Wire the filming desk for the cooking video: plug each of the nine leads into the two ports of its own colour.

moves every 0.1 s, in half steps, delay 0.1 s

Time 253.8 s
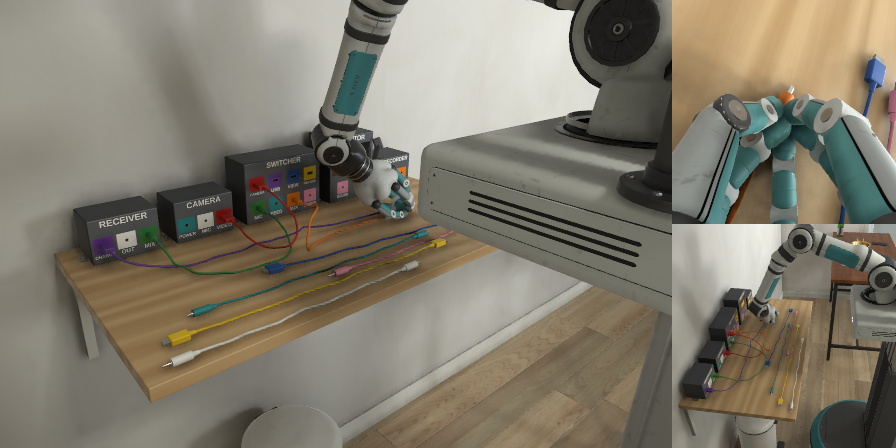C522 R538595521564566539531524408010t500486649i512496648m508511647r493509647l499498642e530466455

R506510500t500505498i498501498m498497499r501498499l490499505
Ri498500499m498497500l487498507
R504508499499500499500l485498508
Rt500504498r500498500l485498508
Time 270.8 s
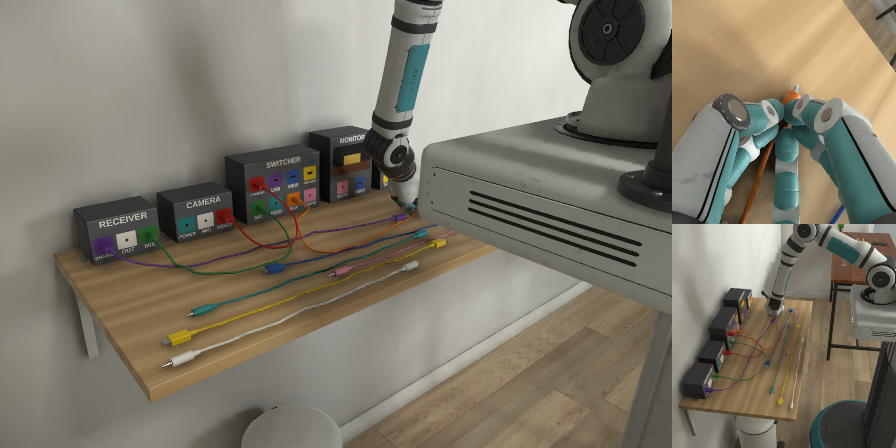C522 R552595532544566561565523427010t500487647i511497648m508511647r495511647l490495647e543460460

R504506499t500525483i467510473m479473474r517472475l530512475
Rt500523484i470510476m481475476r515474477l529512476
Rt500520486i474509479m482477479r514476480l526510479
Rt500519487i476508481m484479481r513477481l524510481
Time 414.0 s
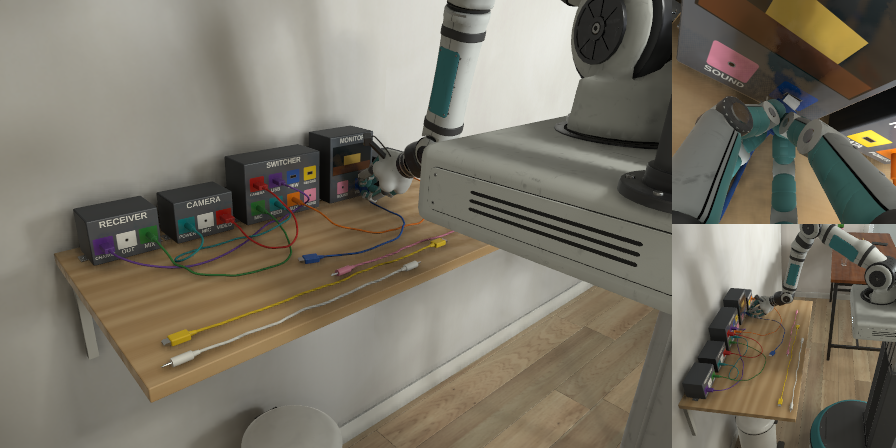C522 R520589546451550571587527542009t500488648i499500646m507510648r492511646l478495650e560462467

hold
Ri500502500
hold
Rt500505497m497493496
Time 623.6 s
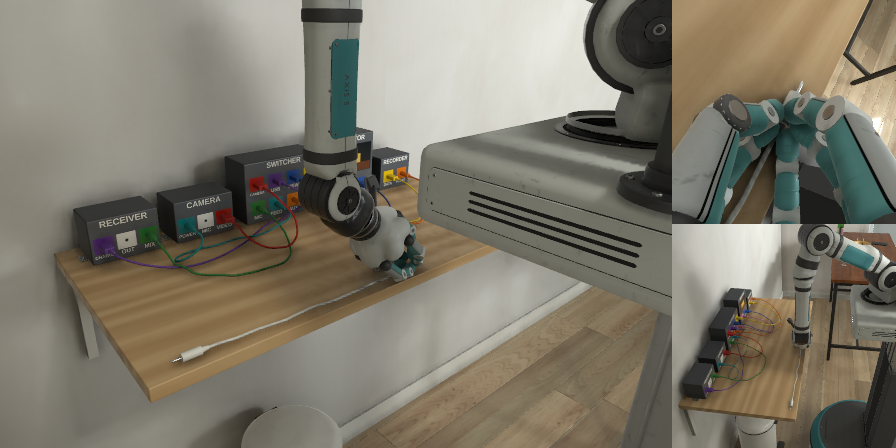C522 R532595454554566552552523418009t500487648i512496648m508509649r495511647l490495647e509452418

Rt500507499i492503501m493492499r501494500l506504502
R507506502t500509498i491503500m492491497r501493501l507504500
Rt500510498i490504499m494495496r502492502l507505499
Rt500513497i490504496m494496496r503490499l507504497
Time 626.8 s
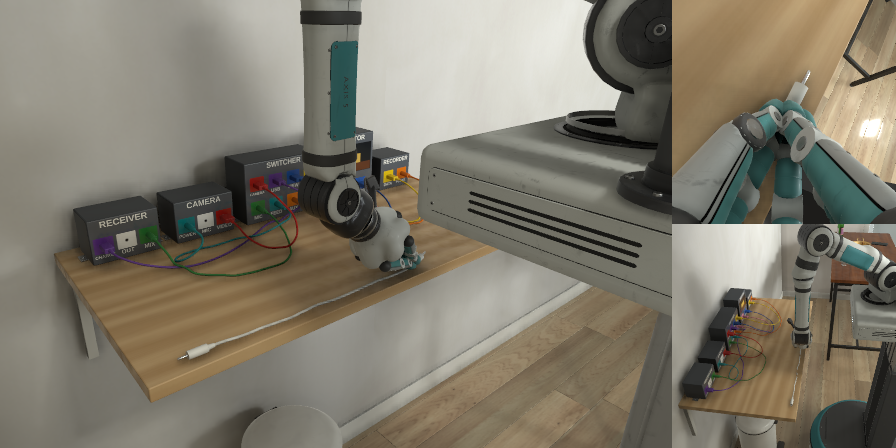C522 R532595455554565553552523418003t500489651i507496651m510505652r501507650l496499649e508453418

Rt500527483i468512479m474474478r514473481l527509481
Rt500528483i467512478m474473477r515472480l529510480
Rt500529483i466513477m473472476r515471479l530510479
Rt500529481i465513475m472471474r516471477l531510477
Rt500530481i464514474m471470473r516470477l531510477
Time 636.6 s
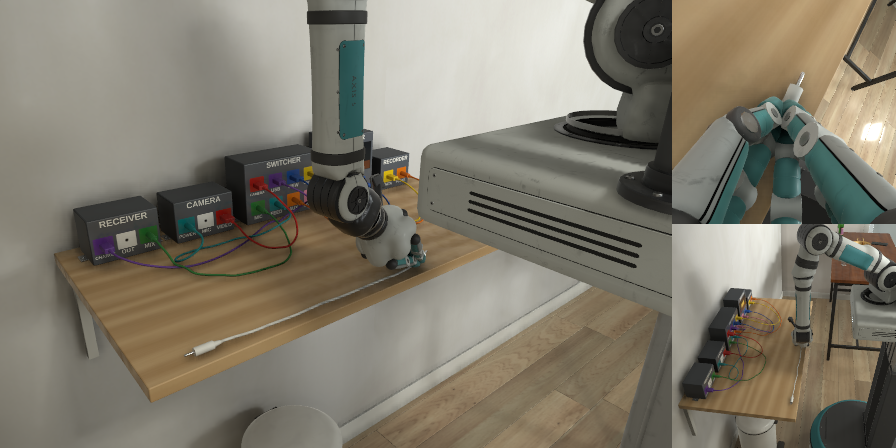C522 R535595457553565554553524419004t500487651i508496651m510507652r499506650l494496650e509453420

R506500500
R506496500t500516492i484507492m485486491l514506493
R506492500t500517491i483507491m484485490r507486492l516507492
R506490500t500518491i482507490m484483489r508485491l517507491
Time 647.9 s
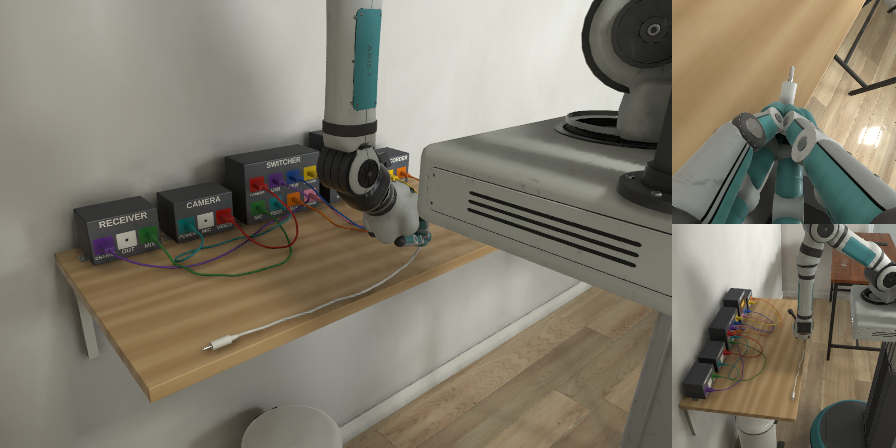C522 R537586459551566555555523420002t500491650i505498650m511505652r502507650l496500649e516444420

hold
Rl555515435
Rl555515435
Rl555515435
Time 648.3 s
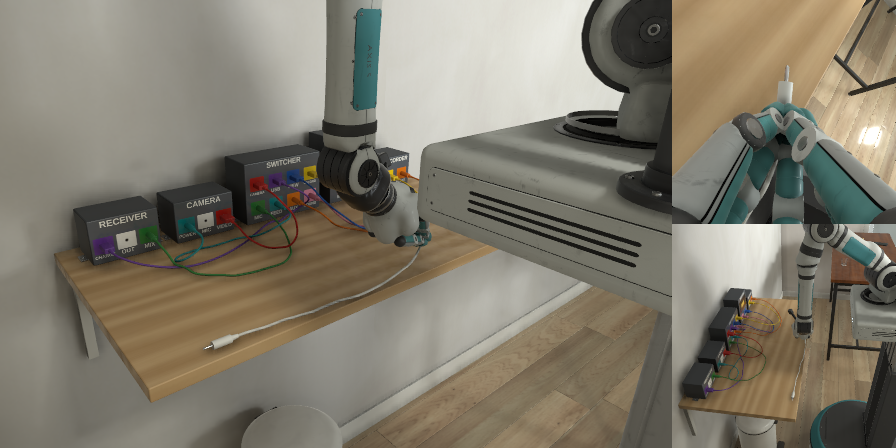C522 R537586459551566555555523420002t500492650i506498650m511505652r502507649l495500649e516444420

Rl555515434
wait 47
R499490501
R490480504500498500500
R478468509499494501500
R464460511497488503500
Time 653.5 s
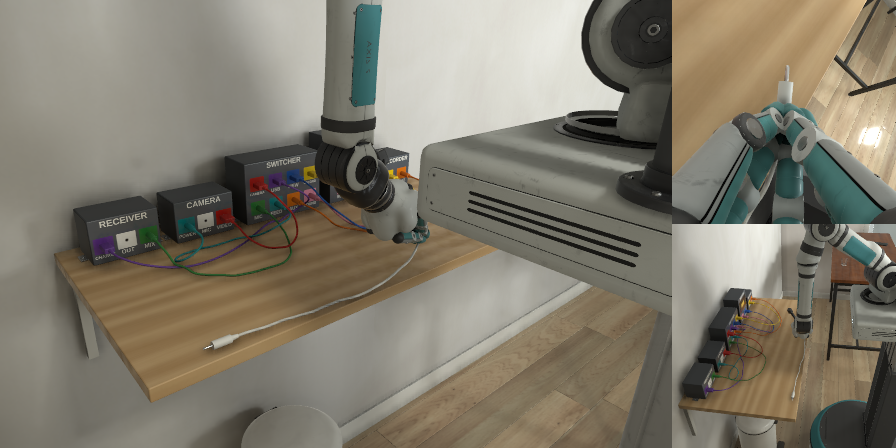C522 R536584460551566555556523421002t500492650i506498650m511505652r502507649l495500649e517442419

R447456512496478504500
R430456514496470504500
R418462514494466505500
R414472512491464505500
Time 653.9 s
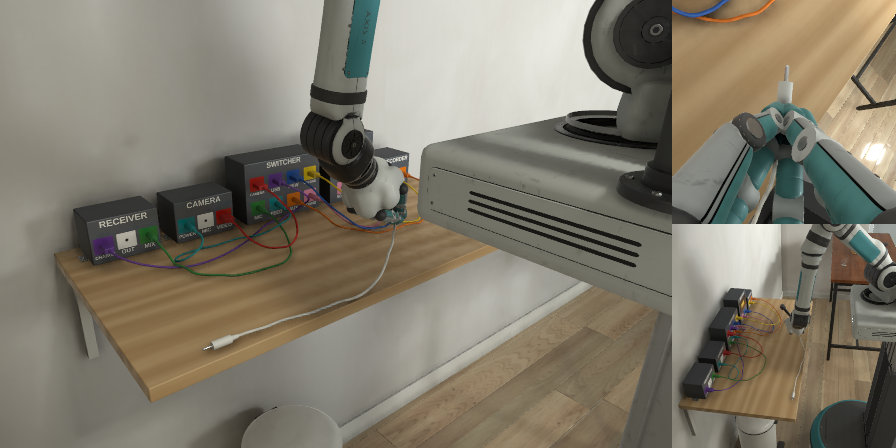C522 R524576462541569560567522429002t500492650i506498650m511505652r502507649l495500649e523434414

R416482511493464504500
R419488511493466504500
R416492511493464504500
R413494510490462504500
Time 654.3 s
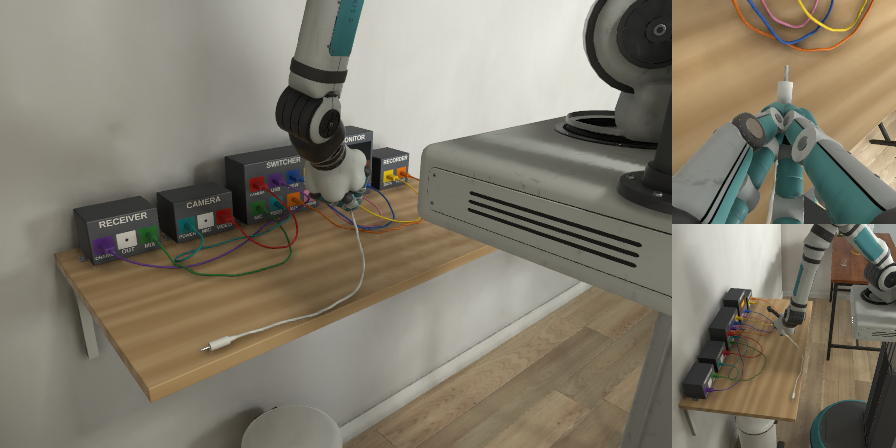C522 R504572465522573564583521448002t500492650i506498650m511505652r502507649l495500649e525431410

R410498510490462504500
R410502513491462502500
R411508515491462502500
R413512513490464501500
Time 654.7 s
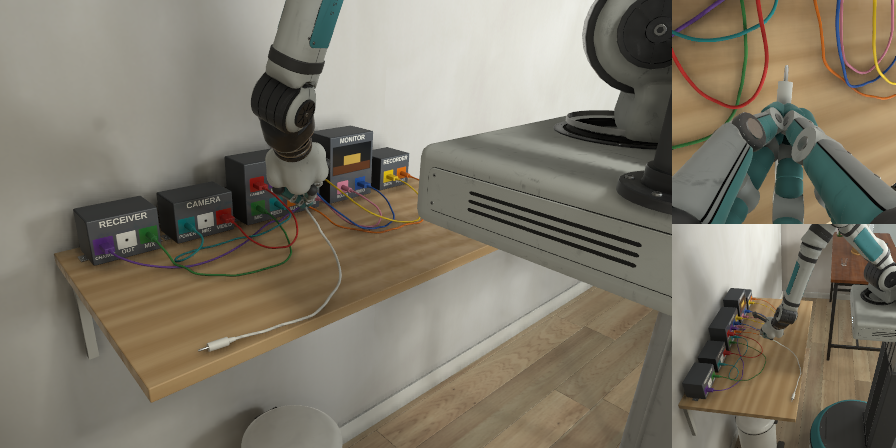C522 R484572467503578563594519471002t500492650i506498650m511505652r502507649l495500649e524432411

R417514515492466499500
R421518517493466501500
R422524518493468501500
R425530521492470499500
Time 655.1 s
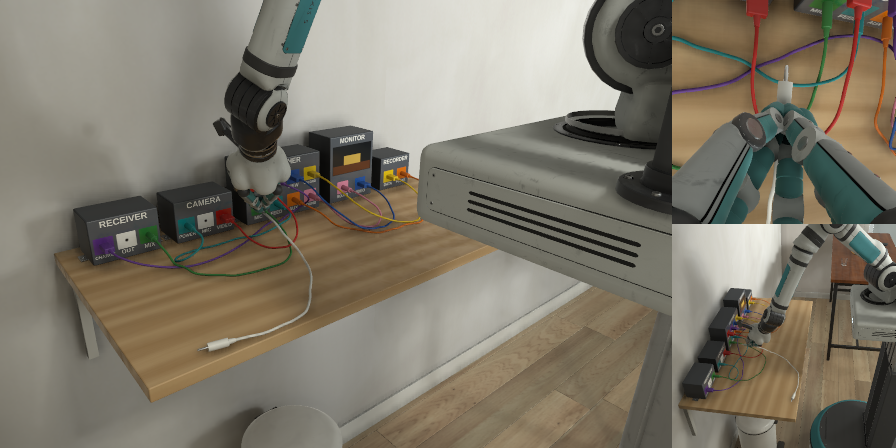C522 R464575470488582556598517496002t500492650i506498650m511505652r502507649l495500649e520437414

R436532522494476500500
R449532521496482501500
R466526516497490500500
R481518512
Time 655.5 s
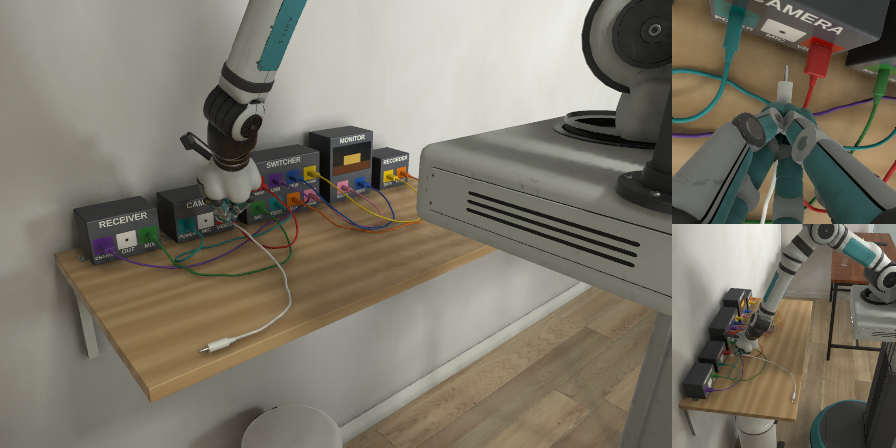C522 R449583474479584550598516513002t500492650i506498650m511505652r502507649l496500649e514445419

R493512507
R498506504
R500500503
hold
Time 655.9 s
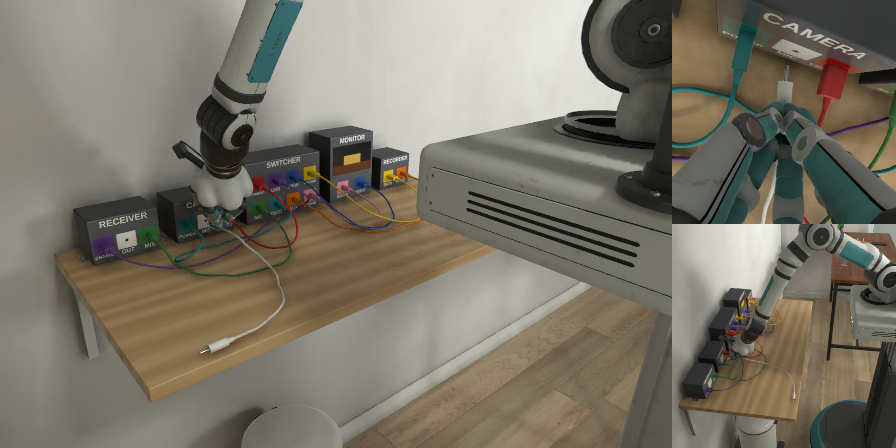C522 R446586476479585549598516514002t500492650i506498650m511505652r502507649l496500649e512449420

hold
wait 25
R501498499501502501500
R499500499504508502500
R496500501507514502500
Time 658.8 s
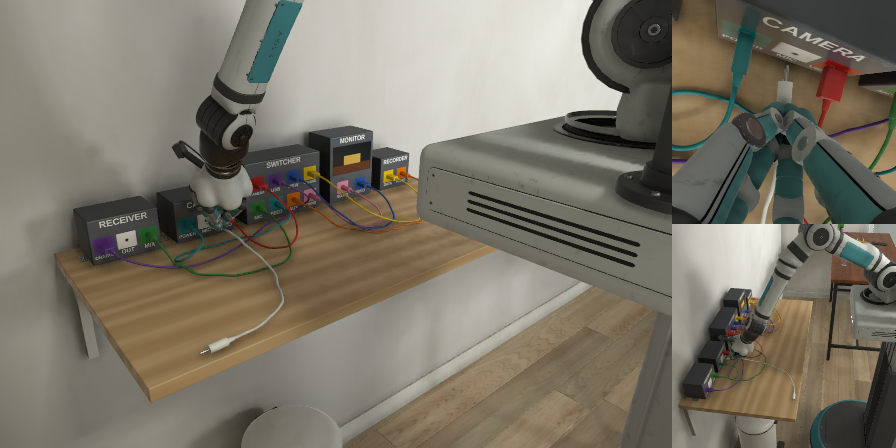C522 R445586476479584549598517514002t500492650i506498650m511505652r502507649l496500649e512450420

R494500500508518503500
R496500501508516503500
R497498500507510502500
hold
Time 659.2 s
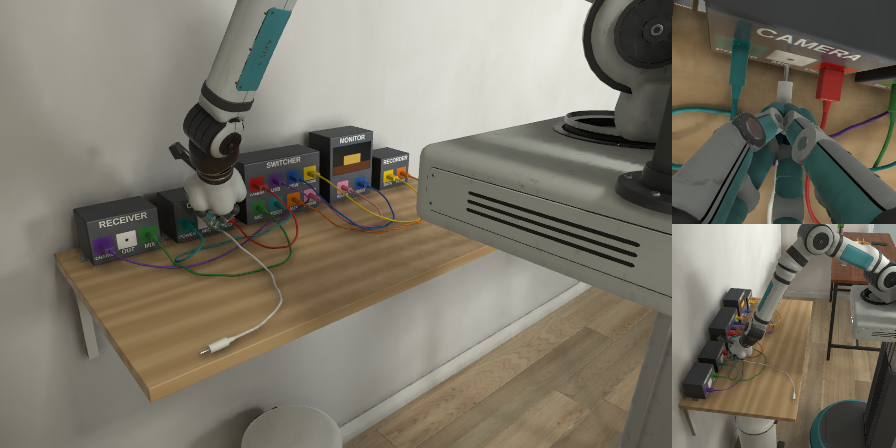C522 R444587476483581556598518503002t500492650i506498650m511505652r502507649l496500649e509452418

R503498500
hold
hold
hold
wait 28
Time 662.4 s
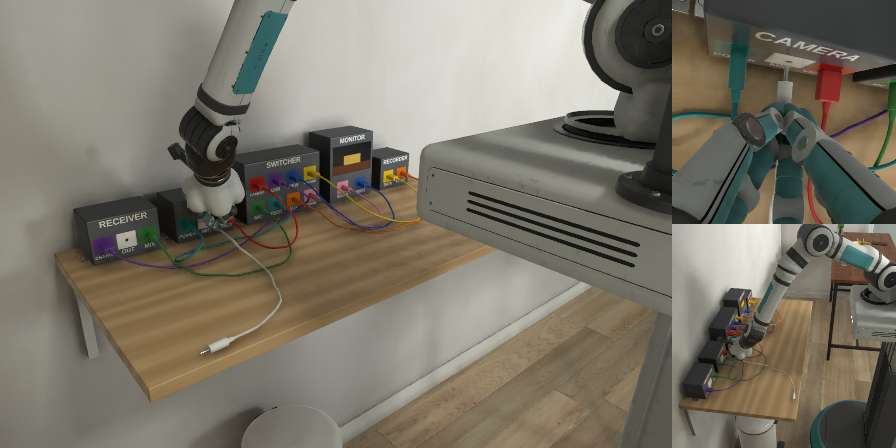C522 R444587476484580557598518502002t500492650i506498650m511505652r502507649l496500649e508453418

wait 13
R503496503497504500500
R501494504494506500500
R500496506
R498498504
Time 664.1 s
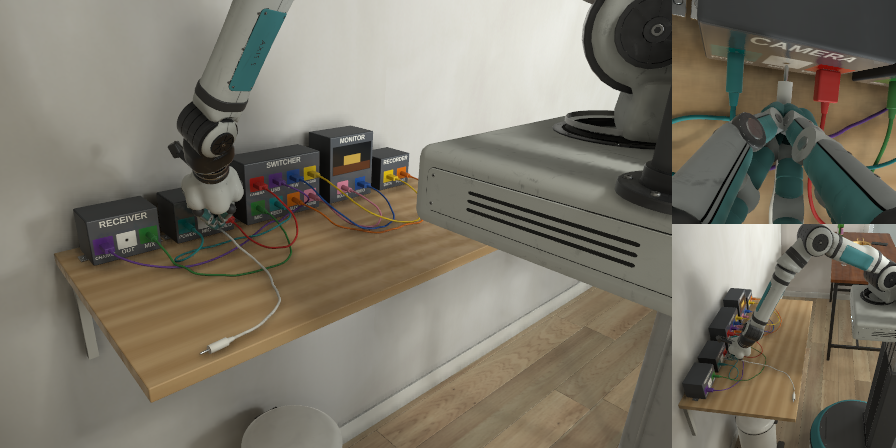C522 R443586477486582556598518499002t500492650i506498650m511505652r502507649l496500649e508453418

R495498507
R494496511500500500500
R497496508l554515435
Rm457452429r528450434
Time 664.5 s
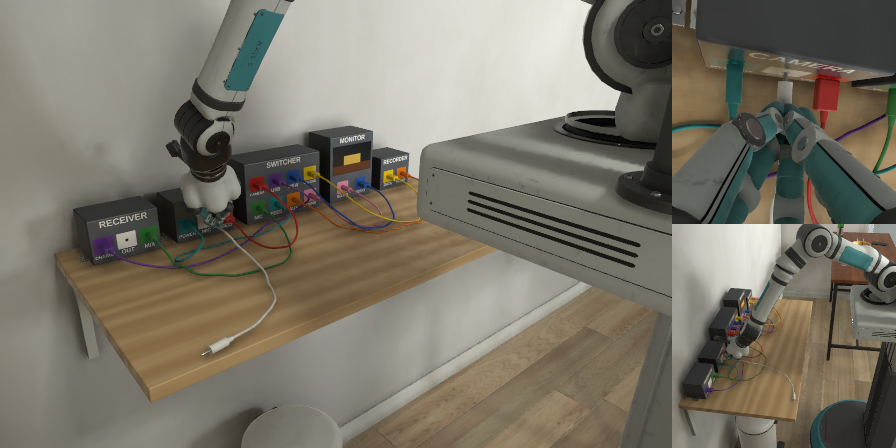C522 R442586479486582556598517499003t500491650i505498650m512505652r503507649l496500649e508454419

R501498501500500500500
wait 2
Rt500544461i446519439m459454436r526452441l552514441
Rt500539468i451518451m462457448r522456453l546512453
Rt500534474i458516462m466462460r518461464l540511464
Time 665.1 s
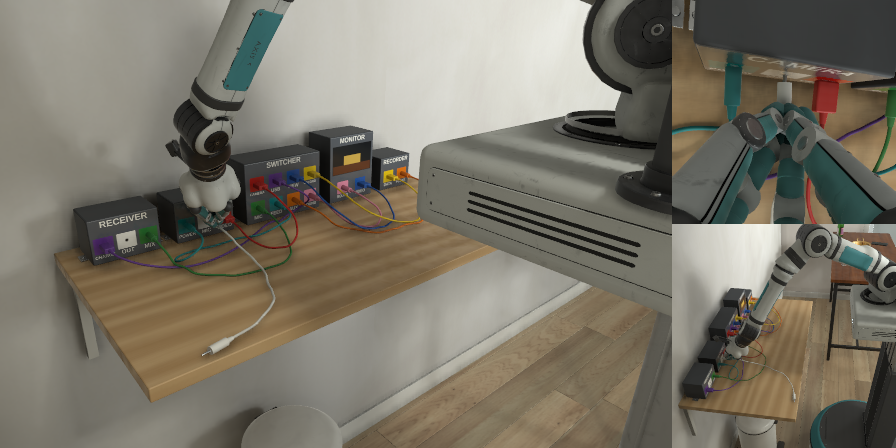C522 R442587479487582555599517499003t500492650i506497650m512505652r503507649l496501649e508454419

Rt500528480i465514472m471469470r513467474l532508474
Rt500521486i474512482m477476480r507474483l523506483
Rt500514491i485509490m484484488r500482491l513503491
Rt500508495i494507496m490491493r495489496l504500496
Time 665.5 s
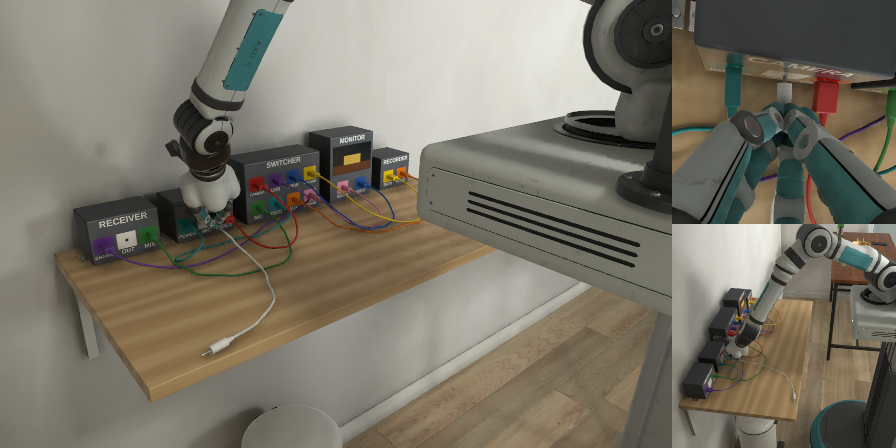C522 R442586479487582555599517499005t500491650i507498650m513506652r502508650l494501650e508454419

Rt500508495r496489496
Rt500508495i494507496m491490493r497489496
Rt500508495i494507496l507501496
Rt500507496r499489497
Ri495507496m492489493r499489496l507502496
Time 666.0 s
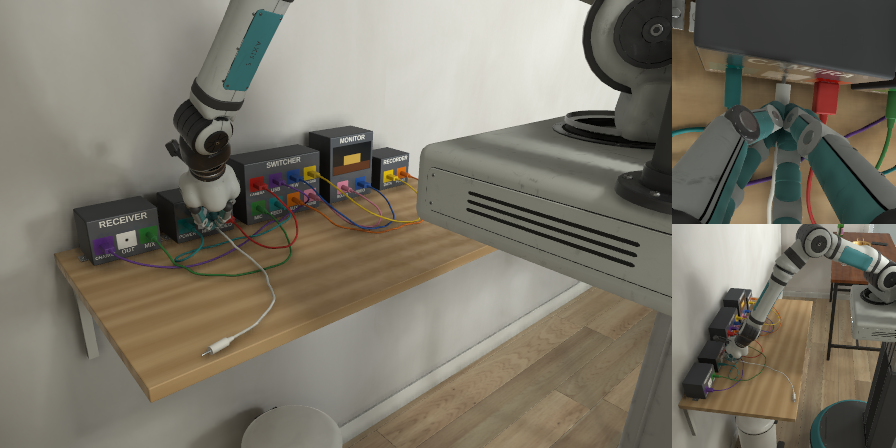C522 R442586479486582556599517499006t500490649i507499650m513508652r499508650l491499650e508454419

R499498501t500507496m492489494
R496500504r499490496
R495500507m492489494r498490496l507502497
R495500507m493489494l506502497
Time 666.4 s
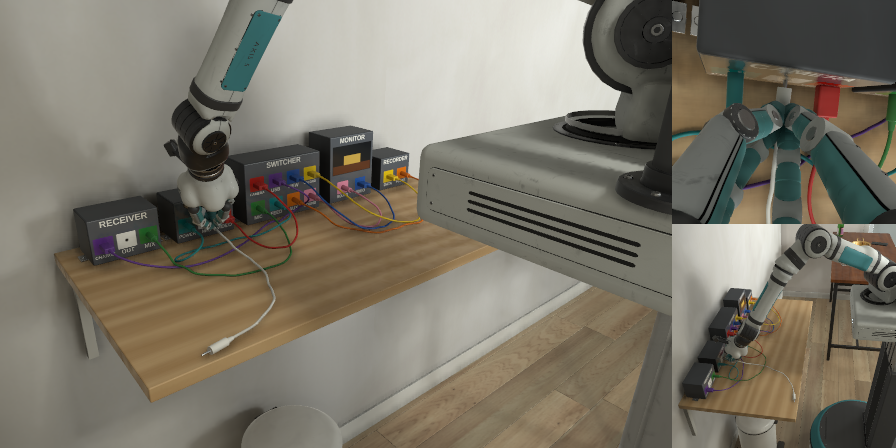C522 R441587479487582556599517499007t500490649i507499650m513509652r499508650l491499649e508455419

R495500510i494507497
R494500511i494507496
Ri493507496
R495500510
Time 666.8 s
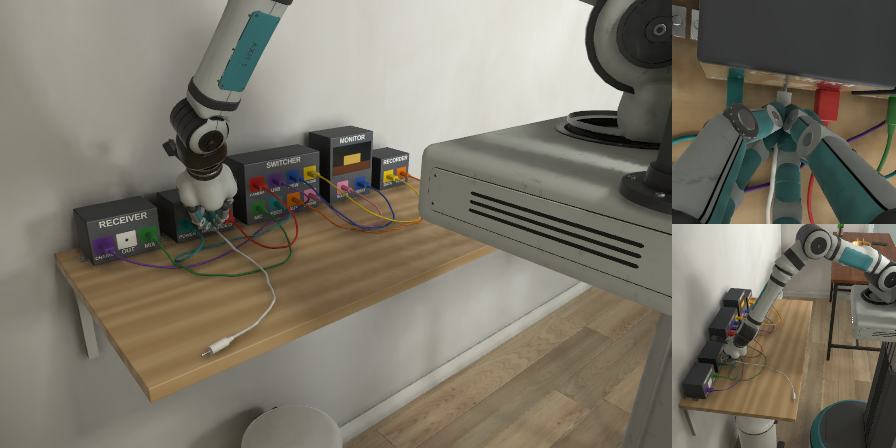C522 R440586480487582555599517498008t500490648i507500650m513509652r498510651l490500650e507456420

Rr500488495
Rt500506496i493506496
hold
R495496510
R495494512
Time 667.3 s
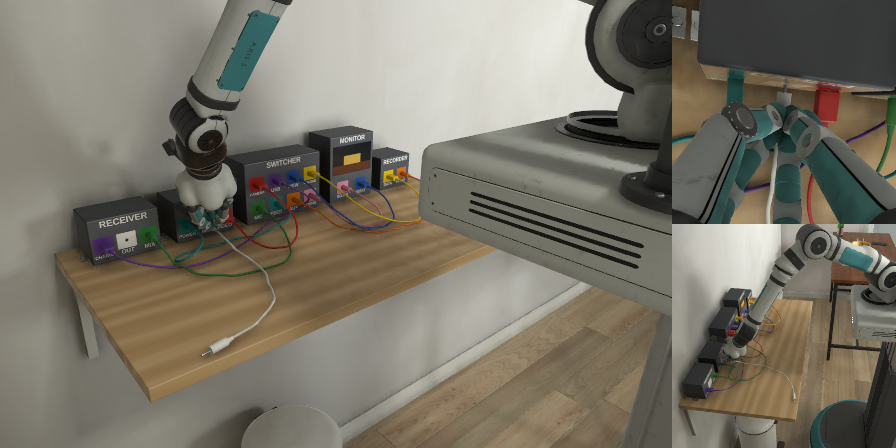C522 R440586480487582555599516498008t500491648i506500650m513509652r497511651l490501650e507456420

R496494514i493507496
R495496512i494507496
R495498512
hold
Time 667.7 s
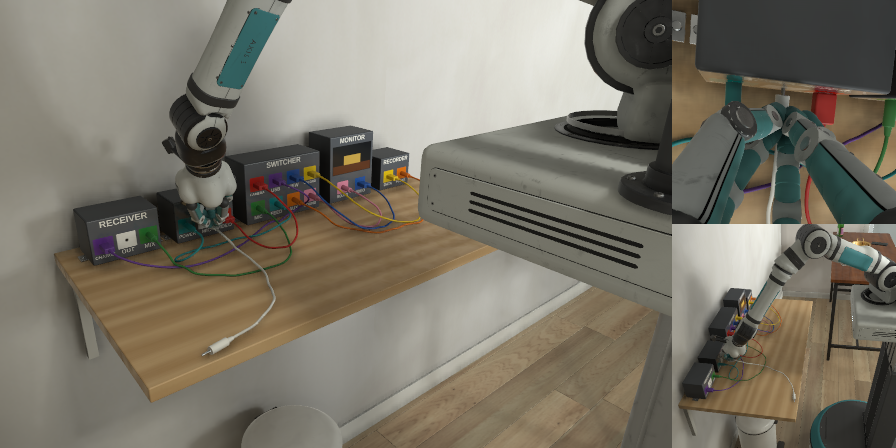C522 R440586481487583555599516498010t500491647i506500650m512510652r496513652l489501650e508456420

Ri495507496l508500496
hold
Rl509500496
R498498507
R501498501l509501496
Rt500502498i497506498m496490495r500488496l506500498
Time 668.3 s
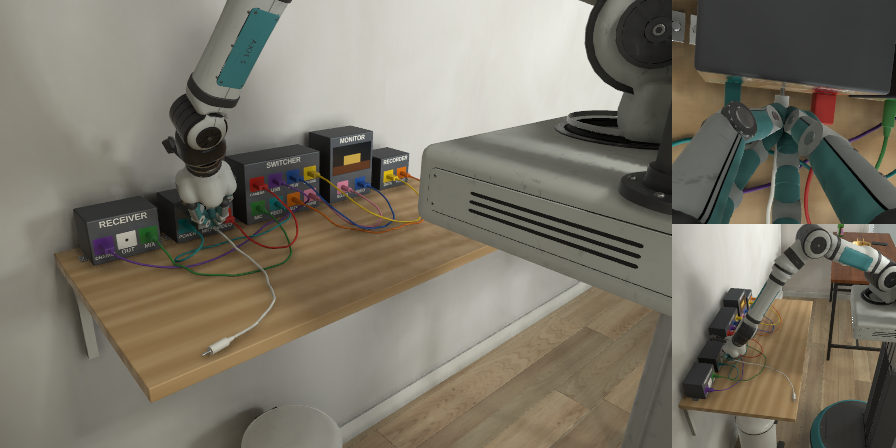C522 R440585481487583555599516498009t500491647i506501650m512510652r495513652l489501650e508455420

Rt500494499i504504500m501497496r495496497l498497499
R501498504t500488499i511502499m505502495r491501496l492496498
Rt500489499i512501498m505502495r491502495l491495497
R501498501t500494500i511501499m504501496r493502496l492497497
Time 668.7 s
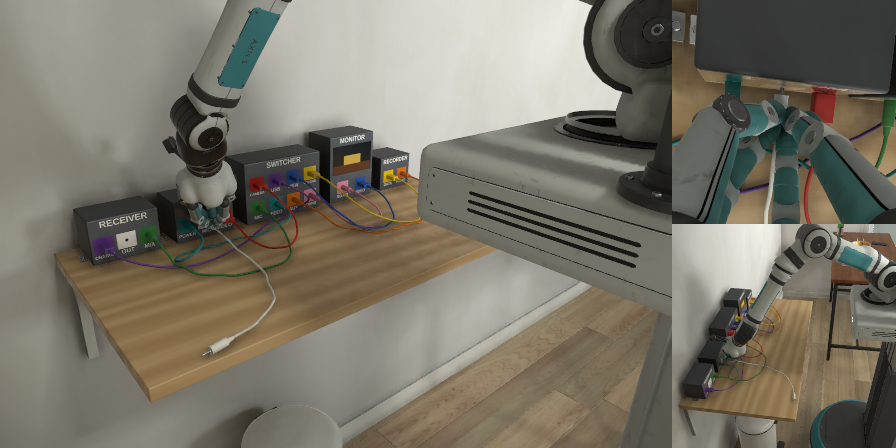C522 R440585481487582555599517498015t500486646i506501649m515511651r493512650l488498649e508455420

Rt500499500i507502500m502498497r496501497l497498499
R507496496501492501500t500499500i508502500m502500498r497504499l497498500
R513496494503482503500t500497500i508502500m503502499r498505501l497498501
R517498495505476503500i507499500r499504502l497499500
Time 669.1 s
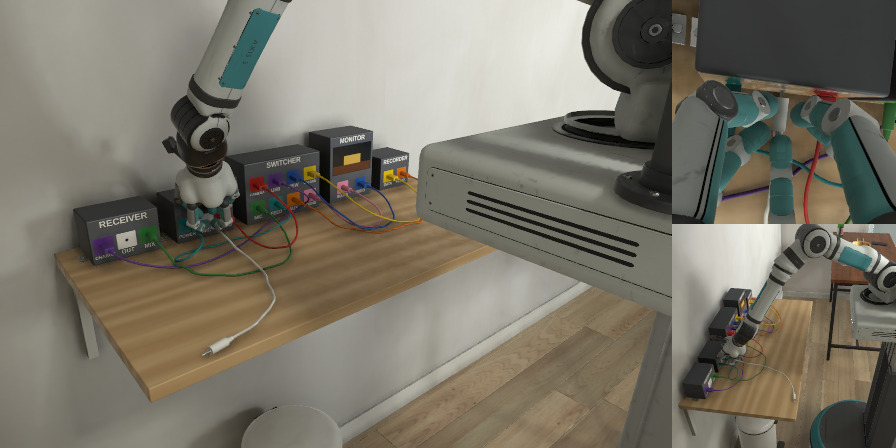C522 R440586481485582555598517501027t500480646i515502647m521514648r487513645l481495646e508454420

R516498497505476503500t500499500m500500499
R514498495504476502500l499500500
R512498495503476503500t500501500i500498500m496501499r501500500l501500500
R507498496504478504500i499497500m495501500l501500500
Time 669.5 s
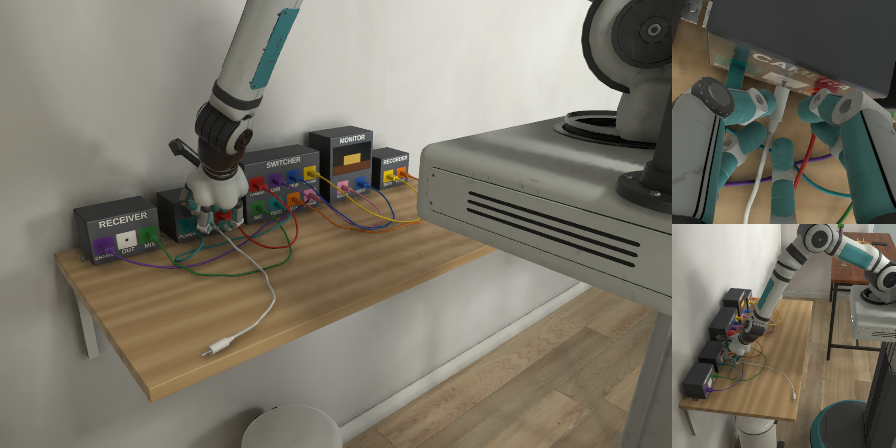C522 R442585480474580554596519519032t500477646i522501647m522516647r486517647l479494646e511451421

R507498499505478503500i499497500m495501500
R504498499504476502500t500501500i499497500m496500500
R504498499504476502500m497500500
Ri500498500m497500500
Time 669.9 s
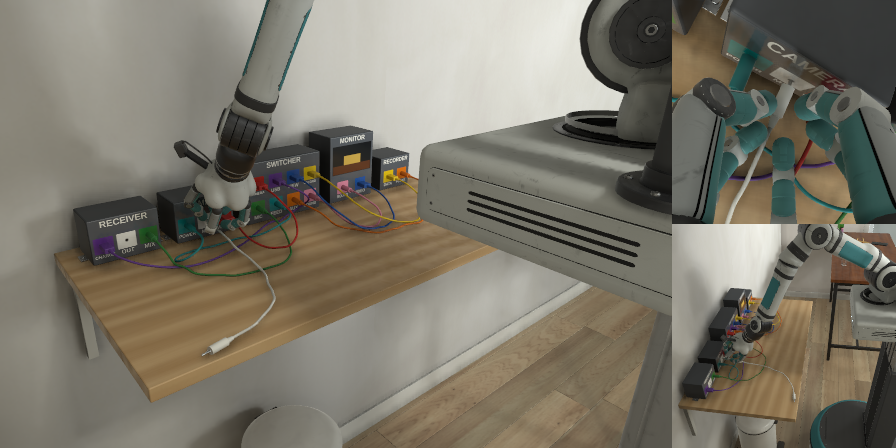C522 R443585479463577551591520536029t500478646i521497647m517517647r487517647l479494646e513449423

R503498500501494501500
Ri500498500
Rm499500500
Rm499500500
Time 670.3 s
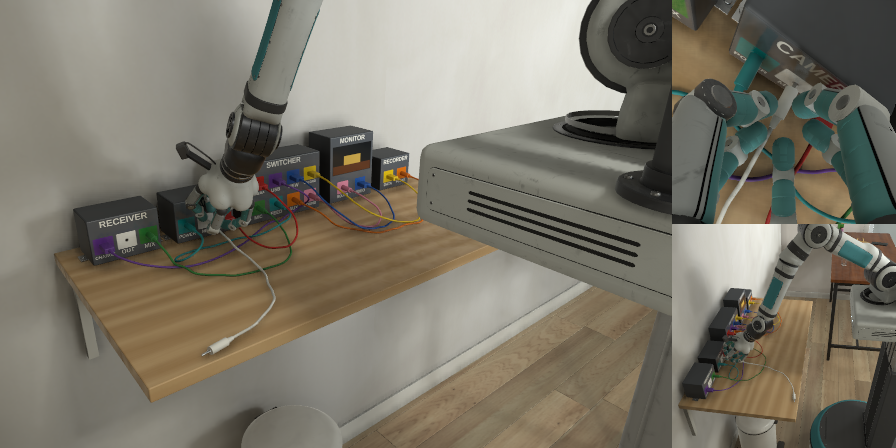C522 R443585479459576550588520542028t500479646i520495647m514517647r487517647l479494646e514449424

R501502501
R500506503m499500500
R500506503i500499499m499500500r501500500
R500504503
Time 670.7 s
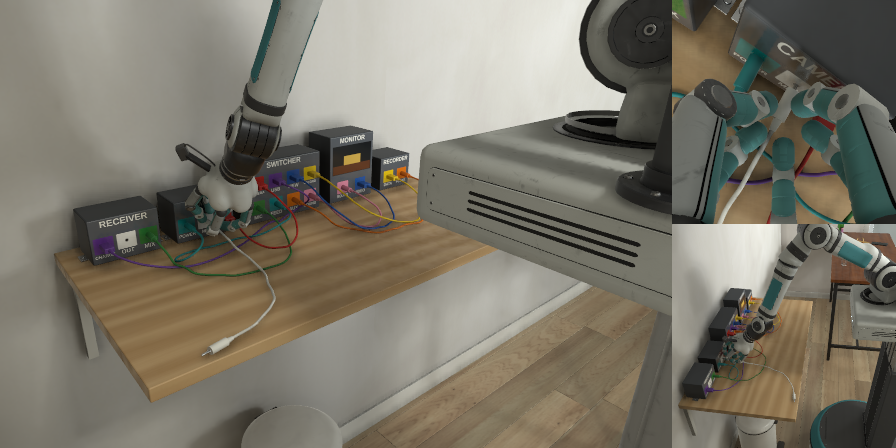C522 R442586480459576550588520542027t500479646i520494647m513517647r487517647l479494646e513450424

Ri500499500
hold
Ri499500500m499499500r501499500l501500500
Rt500504500i496501500m497496500r503496500l504501500
Ri495502500
Rt500504500i495502500m497496500r503496500l505501500
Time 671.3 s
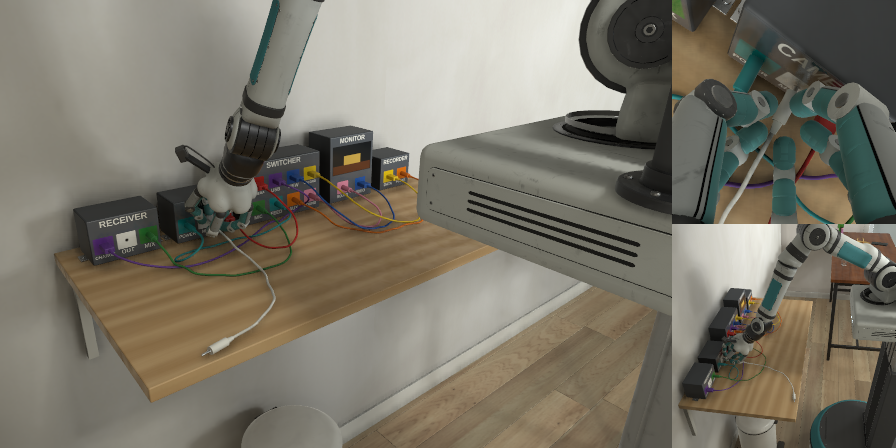C522 R442587480459576550588520542025t500479646i519494647m512516647r488517647l480494646e513451424

Rt500504500i495502500m497496500r503495500l505501500
Rt500504500i495502500m497496500r503496500l505502500
Rt500504500i495502500m497496500r503495500l505502500
Rt500504501i494502500m497496500r503495500l505502500
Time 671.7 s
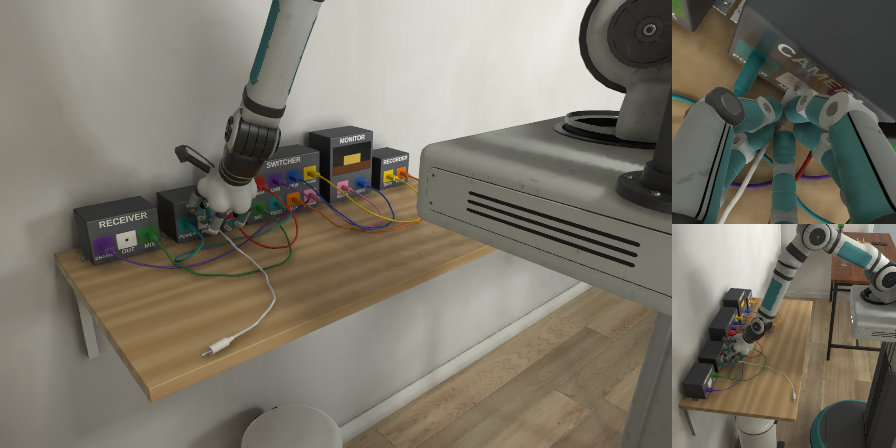C522 R442587480459576550588520542013t500485646i514496647m509512647r492512647l486495647e513451424

Rt500504500i494502499m496495499r503495499l505502499
Rt500505500i492502501m496495499r505493501l501501499
Rt500506499i492502501m495493501r501498498
Rt500507499
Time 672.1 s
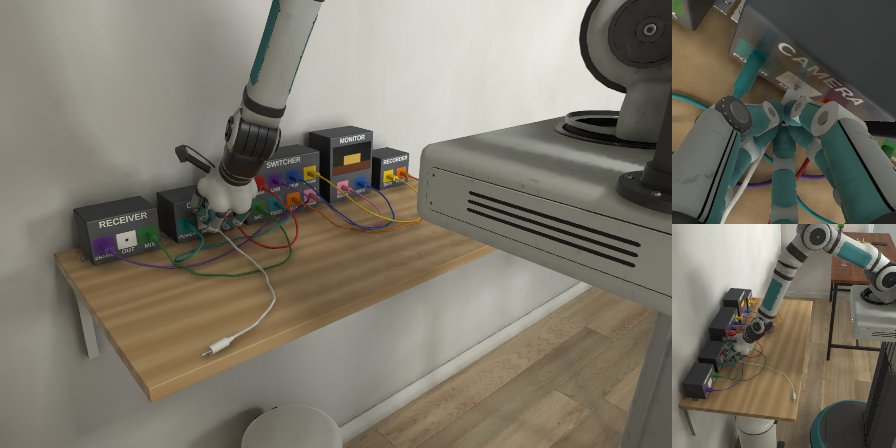C522 R442587480459576550588520542007t500488647i510497649m507509648r493509649l488496648e513451424

Rt500504498i492503497m495492498r504495497l504502498
Rt500505496i489503493m494491492r507490496l508503496
Rt500505496i490503494m495492492r507490497
hold
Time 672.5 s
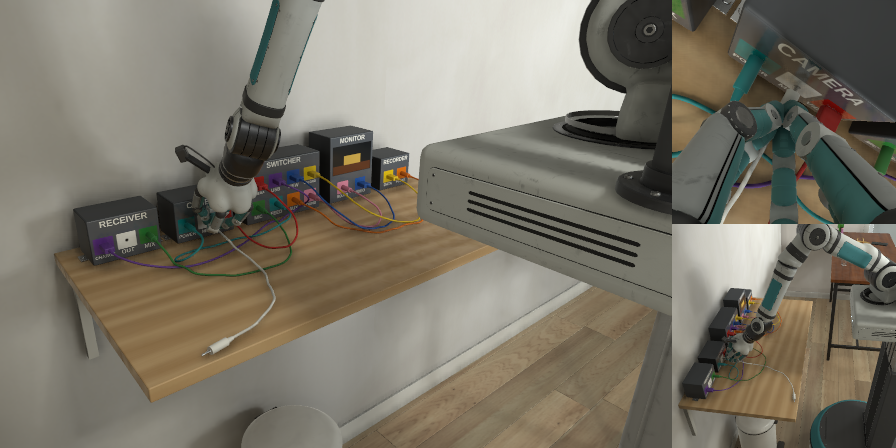C522 R442587480459577550588520542005t500489648i509497651m506508651r494508649l487495648e513451424

R501500501
Rt500505497
Ri491504495
Rt500504497r505493495
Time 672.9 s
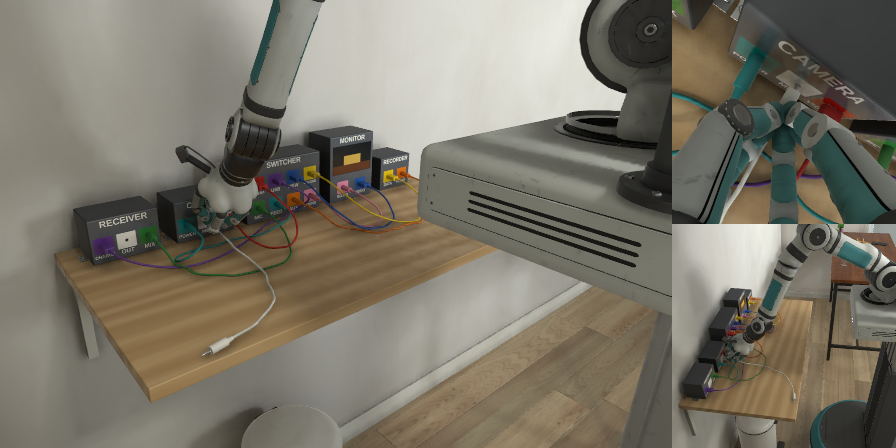C522 R442587480459577550588520542004t500489647i508498650m506509649r495507650l488494648e513451424

Ri492504495
Rr504493495
R500498503
R497498505m494492495
R497496508i493503496r504492496
R494496511500500500500t500504498m494492495
R491496514
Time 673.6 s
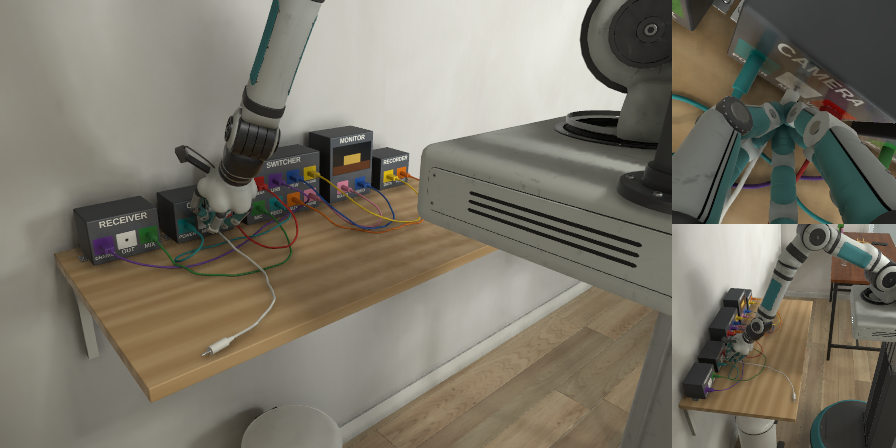C522 R442587480459577549588520542005t500489647i508498650m506509649r494507649l488494648e513451425

R489496515m494492495r505492495
R486496518
R488496516t500503497i494504496
hold
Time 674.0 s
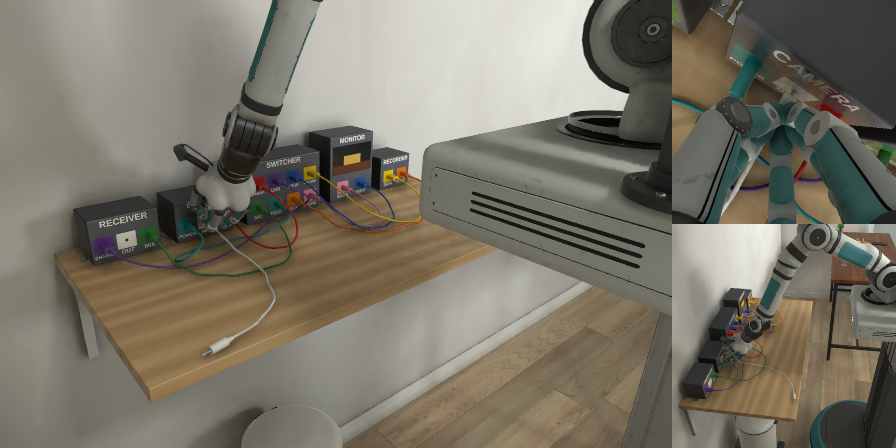C522 R441587481460578549589519542006t500489647i508498650m504509648r491508650l487494648e513451425

Rt500503498m496492496
R489498515m496492496
hold
R492496512i495503497m496493496
R494494511m496493496
